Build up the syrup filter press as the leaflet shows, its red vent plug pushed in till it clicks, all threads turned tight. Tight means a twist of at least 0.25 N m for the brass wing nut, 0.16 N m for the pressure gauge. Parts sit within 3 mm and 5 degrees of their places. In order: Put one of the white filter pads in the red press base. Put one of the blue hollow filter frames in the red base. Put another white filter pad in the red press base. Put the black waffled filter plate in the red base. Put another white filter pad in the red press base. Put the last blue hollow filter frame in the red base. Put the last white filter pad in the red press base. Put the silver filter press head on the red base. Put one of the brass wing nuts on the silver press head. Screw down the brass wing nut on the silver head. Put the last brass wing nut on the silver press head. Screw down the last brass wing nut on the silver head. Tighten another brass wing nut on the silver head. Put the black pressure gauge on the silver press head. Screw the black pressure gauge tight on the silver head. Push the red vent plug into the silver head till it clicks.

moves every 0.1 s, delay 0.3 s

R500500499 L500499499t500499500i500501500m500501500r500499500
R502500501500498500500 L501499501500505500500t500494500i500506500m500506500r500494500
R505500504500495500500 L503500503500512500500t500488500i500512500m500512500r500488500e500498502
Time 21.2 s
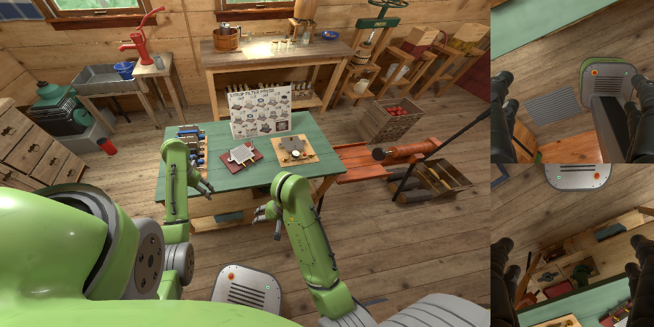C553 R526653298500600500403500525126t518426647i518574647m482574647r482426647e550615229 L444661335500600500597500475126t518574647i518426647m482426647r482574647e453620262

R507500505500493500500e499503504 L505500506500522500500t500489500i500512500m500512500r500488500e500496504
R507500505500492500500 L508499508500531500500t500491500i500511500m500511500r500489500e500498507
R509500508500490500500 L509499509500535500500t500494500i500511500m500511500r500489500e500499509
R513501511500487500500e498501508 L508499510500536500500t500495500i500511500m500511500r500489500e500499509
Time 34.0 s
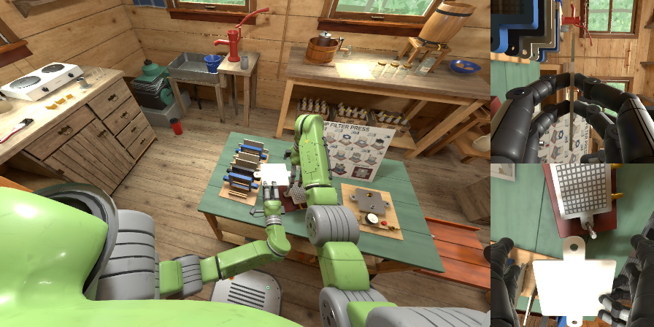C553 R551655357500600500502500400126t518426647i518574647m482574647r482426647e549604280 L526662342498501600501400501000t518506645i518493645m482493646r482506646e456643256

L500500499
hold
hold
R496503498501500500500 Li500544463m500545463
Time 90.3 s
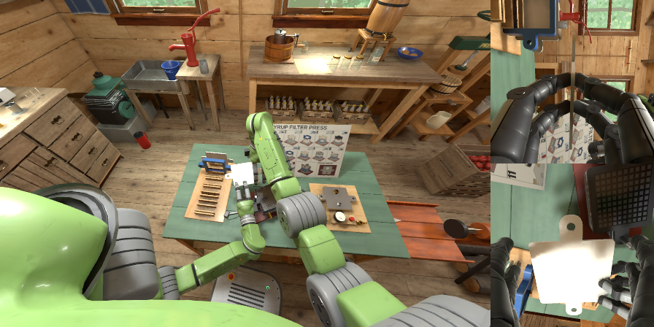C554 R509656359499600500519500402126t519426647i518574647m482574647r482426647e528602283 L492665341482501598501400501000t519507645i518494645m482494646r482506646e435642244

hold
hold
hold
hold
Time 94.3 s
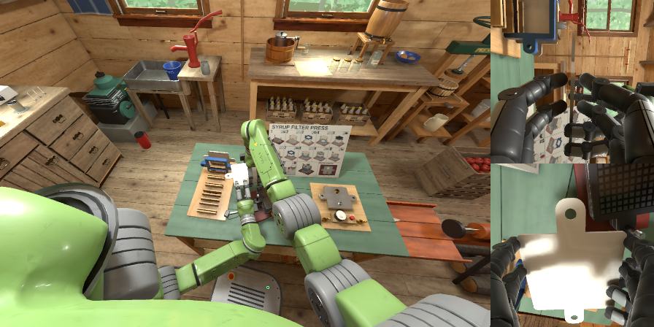C553 R506663360499600500519500402114t519435648i518565648m482565648r482435648e531605287 L494665344482500598500400500018t519518646i518484646m482484646r482516646e439642248

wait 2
L500499497
R501499499 L500499496
L499500492
R502499499 L497500485499500500500
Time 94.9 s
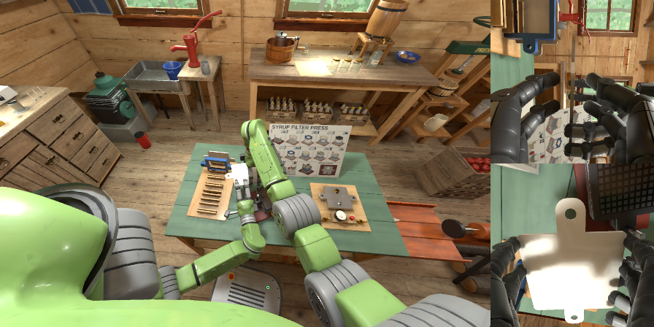C553 R506663360499600500519500402114t519435648i518565648m482565648r482435648e531605287 L494665344482500598500400500027t519522647i518479646m482478646r482522646e439642248

R504499499 L491500489494500500500
R508500499500499500500 L483500504485500501500
R517501496500498500500 L477500520476500501500
R528504490500497500500 L473500531470501500500
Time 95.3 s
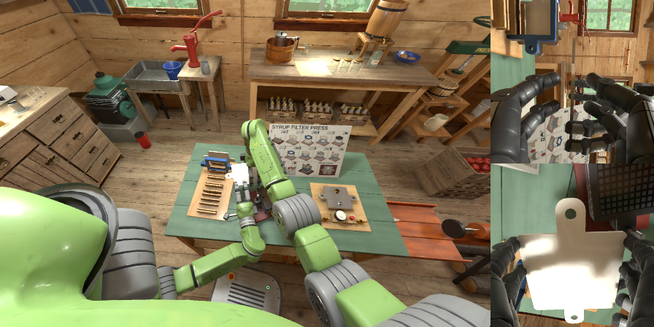C553 R506663360499600500519500402114t519435648i518565648m482565648r482435648e531605287 L493665340482501598500400501027t519522647i518479646m482478646r482522646e437642248

R537507483500496500500 L472499537467502500500
R540509478500495500500 L472497539467503500500
R541511475500494500500 L472497540466504499500
R541512474500494499500 L472499541466505498500
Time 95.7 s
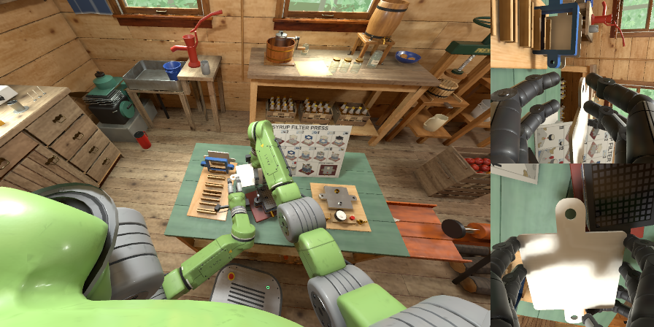C553 R514664359499600500522500402114t519435648i518565648m482565648r482435648e535607284 L483666348482533593501406534027t519522647i518478647m482478646r482522646e436639240

R535510477499495499500 L471500542466506498500
R525507483499496499500 L470500542466506497500
R515504490 L471499541467506496500
R506502496499499499500 L473499537470506496500
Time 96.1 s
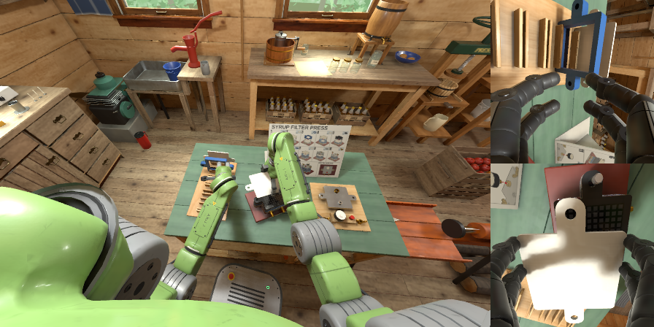C553 R531668349499600501530501405114t519435648i518565648m482565648r482435648e542614273 L470668365487574566503434575027t519522647i518478647m482478646r482522646e452637253

L475500532474506497500
L480500526479504497500
L485498519484503498500
L492498508491502499500
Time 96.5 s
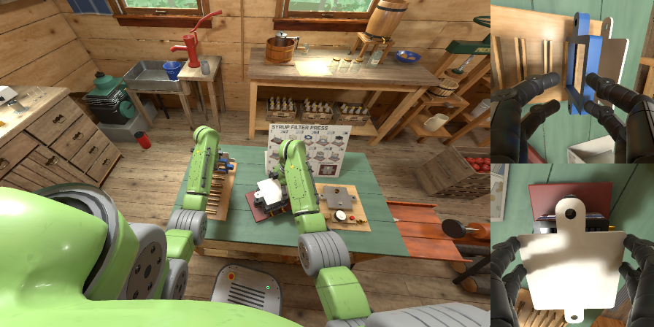C553 R539670344500600500534501406114t519435648i518565648m482565648r482435648e546616267 L458669382496597525510476597027t519522647i518478647m482478646r482522646e456625291

hold
hold
hold
L501499499
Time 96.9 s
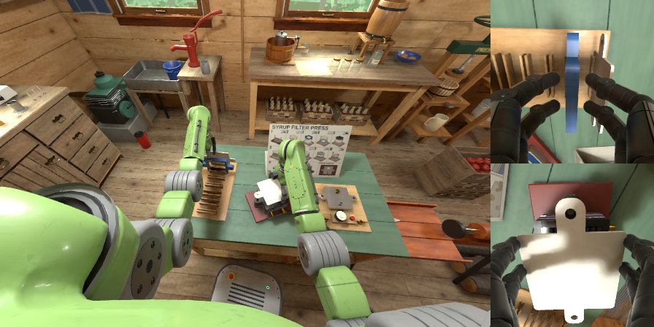C554 R539671343500600500534500406114t519435648i518565648m482565648r482435648e546616266 L452669389500600499514500599027t519522647i518478647m482478646r482522646e453611312

hold
L502499500
R501500500 L502499500
hold
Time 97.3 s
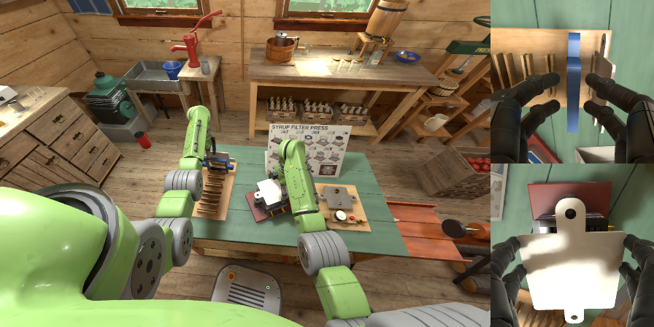C553 R538670344500600500534500406114t519435648i518565648m482565648r482435648e545616267 L452669390500600500514500599027t519522647i518478647m482478646r482522646e452611312

hold
hold
L500500498
R501501499501500500500 L500501498
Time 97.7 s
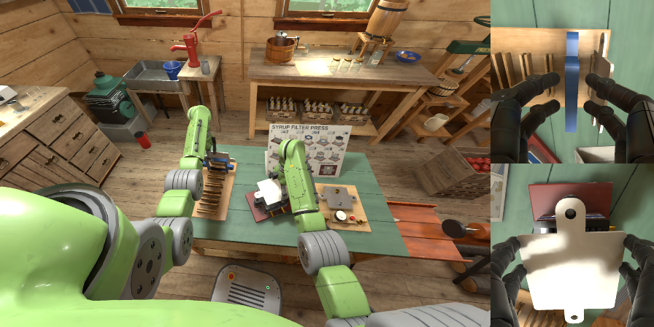C553 R539671344500600500534500406114t519435648i518565648m482565648r482435648e546616267 L452669390500600500514500599027t519522647i518478647m482478646r482522646e453611312

R502503499 L500503498
R502504499 L499504498500499500500
R501504499 L499504498
R500504499 L500504499
R500504499 L501504499
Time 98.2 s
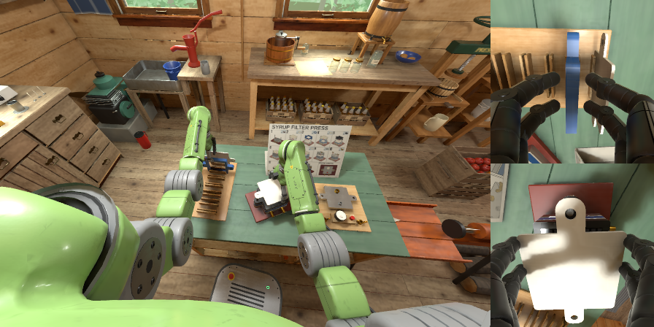C553 R539671344500600501534500406114t519435648i518565648m482565648r482435648e546616267 L452670390500600500514500599027t519522647i518478647m482478646r482522646e453612312

R500504499 L501504499
R501505499 L500504499
R501505498 L500505499
R500505498 L500504498
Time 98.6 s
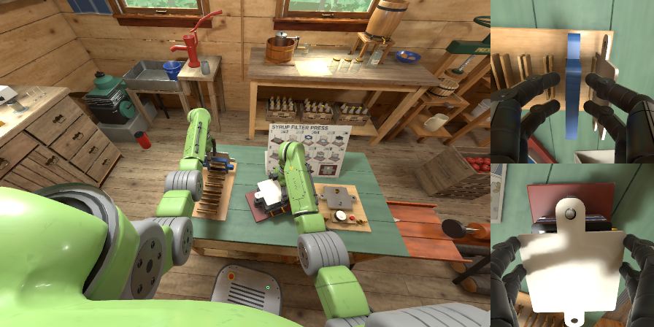C553 R539673344500600501534501406114t519435648i518565648m482565648r482435648e546617267 L452673390500600500514500599027t519522647i518478647m482478646r482522646e452612312

R500504498 L501503498
R501504499 L501502498
R501504499
hold
